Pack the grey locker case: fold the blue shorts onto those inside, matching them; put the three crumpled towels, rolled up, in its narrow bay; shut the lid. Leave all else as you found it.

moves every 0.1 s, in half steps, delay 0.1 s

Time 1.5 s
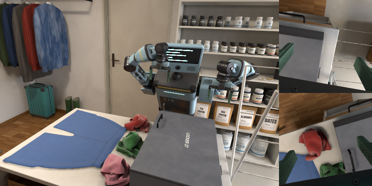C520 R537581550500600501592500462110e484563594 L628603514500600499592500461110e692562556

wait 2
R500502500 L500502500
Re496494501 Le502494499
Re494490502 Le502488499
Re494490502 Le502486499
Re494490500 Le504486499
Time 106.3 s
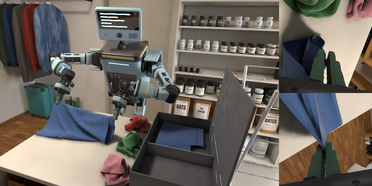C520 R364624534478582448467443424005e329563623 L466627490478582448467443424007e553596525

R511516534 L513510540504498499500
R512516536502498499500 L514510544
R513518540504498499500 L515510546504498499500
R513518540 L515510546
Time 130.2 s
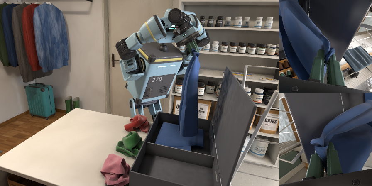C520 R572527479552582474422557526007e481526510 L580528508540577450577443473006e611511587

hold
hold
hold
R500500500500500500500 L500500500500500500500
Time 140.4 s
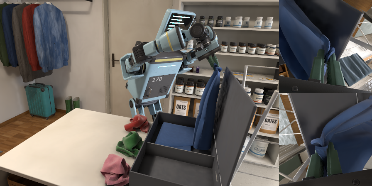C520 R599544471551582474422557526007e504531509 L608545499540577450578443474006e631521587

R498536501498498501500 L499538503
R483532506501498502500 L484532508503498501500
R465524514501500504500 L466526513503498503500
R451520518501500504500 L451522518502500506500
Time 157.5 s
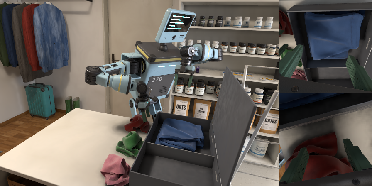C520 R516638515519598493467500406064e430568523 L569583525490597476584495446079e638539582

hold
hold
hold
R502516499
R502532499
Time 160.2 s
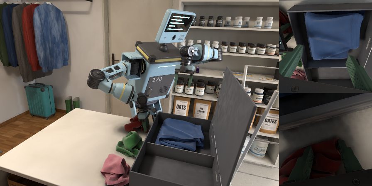C520 R518658517520598494468501405039e435573519 L569583525490597476584495446079e638539581

R502504506498500501492
R502502508
R502504508500500500490
R502504508
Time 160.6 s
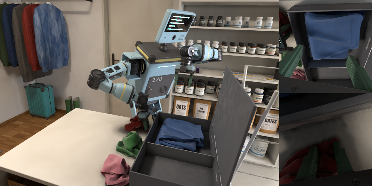C520 R518658518520598493468500405022e435573518 L569583525490597476584495446079e638539581

R502504508500500500491
R502506508
R502506508501500502494
R503504510503500501494
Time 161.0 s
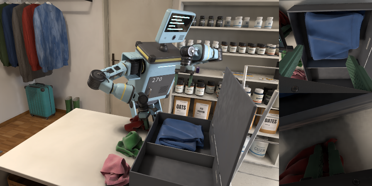C520 R518658519520598493468500405008e436574518 L569583525490597476584495446079e638539581

R503506510
hold
hold
R499504504
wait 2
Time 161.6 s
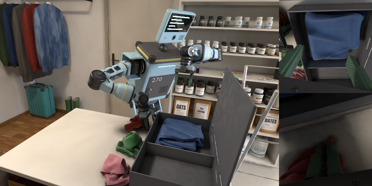C520 R519658520520598493467500405007e436574517 L569583525490597476584495446079e638539581

R494488500 L496500501495506497500
R489472497 L492500501491510497503
R485462494500498500500 L490498501488510496500
R485460492 L490498503488512496500
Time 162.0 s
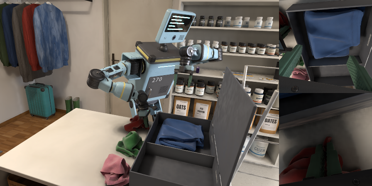C520 R517654519520598494468501405007e434573519 L568583525491596472581491443082e638539582

R485460492 L492500502488512496500
R485460492 L492502501488512496500
R484458490 L490500501486512496500
R484458490 L490500501486512496503
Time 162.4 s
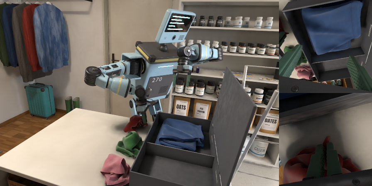C520 R514644517520598494468500405007e429570524 L566583525491593464575483437082e638539582

R483458493 L490500501487512494500
R480458492 L490500501487512494500
R480458490 L488500502486512496500
R480458492 L490500503486512496500
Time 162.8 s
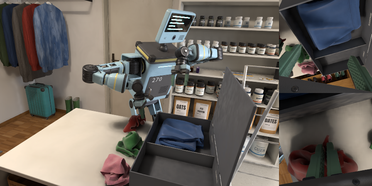C520 R510635515520598494468500405007e424568529 L564583526491589455569473432085e639538583

R478458490495498504500 L490500503485512494500
R475456489492496509500 L488500502485514494503
R473454490492496509500 L488500502485514494500
R473454488492496509500 L488500502485514494500
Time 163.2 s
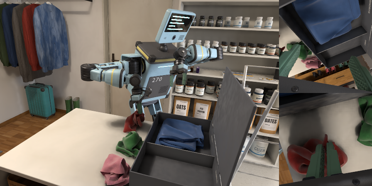C520 R505625514516598491470496405007e420567534 L561582526489584447560463429088e639538583

R470454487490496509500 L488498502485514494500
R468454487490494509500 L489498504485514494503
R467452488490494509500 L487498504484516495500e504492507
R467452488490496509500 L486498502484516495500e504494505
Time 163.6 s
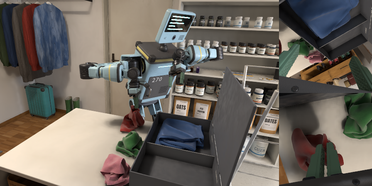C520 R498615511511598485474488404006e417566538 L558582527486578439551452428091e640538583

R467452488490496509500 L486498502484514495500
R465452488490494509500 L486500502484514495500
R465450490489494512500 L486500502483516493500
R465448490489496512500e496506506 L485498505483516493504
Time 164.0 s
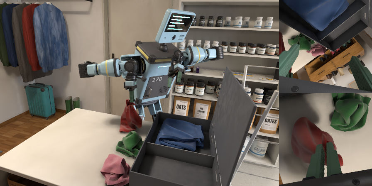C520 R490604508505597478479479404006e415566542 L555582528482570431540441430091e640537584

R467450488490496509500e497506503 L485498505483516493500
R467448488490496509500e497502503 L484498503483516493505
R468446487490494509500e498496501 L484496503483516493500
R469448489490494509500e500498500 L485500505484516495506
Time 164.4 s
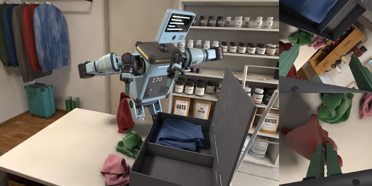C520 R483592506499595470484470406006e414566544 L552581529476561425528430434091e640537584

R471446488488496508500 L487500504484516495500
R473446488487496506500 L487500504484516495500
R475446487487496506500 L485498505483516493500
R475446487487498506500 L484498503483516493503
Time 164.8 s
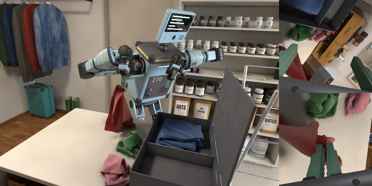C520 R477580504495592462489462408006e413566544 L548581530469552421518421441097e641539584

R477450489487498506500e499486503 L485498505485514494500e501506497
R482456491489498506500e497480509 L489498504488512496500e501504497
R482454491489498506500e494474515 L489498504488512496500
R480448490487496506500e492474515 L487500504486514496500
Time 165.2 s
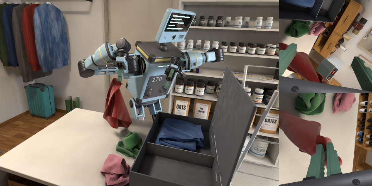C520 R472570501493589455493454411006e413563545 L545581531463545419508415449100e641540583

R477440489485496505500e493472517 L485494505484514495500
R478444490487496504500e495474516 L485500507485514494503
R480446490487496504490e496478514 L485500505485514494500
R482446489487498504500e499478509 L487498504485514494500
